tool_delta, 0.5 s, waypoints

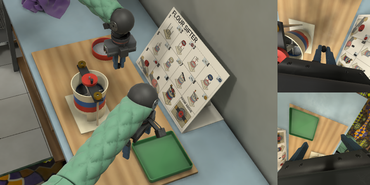R 81 1153 852, -1 100 0, -55 0 -84, 110. L 13 1193 1241, -1 100 0, 92 1 40, 15. Base. Camera 1369, 6 73 68, 100 -7 0

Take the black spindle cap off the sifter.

R500500500 L512532615499500500485 B500500500
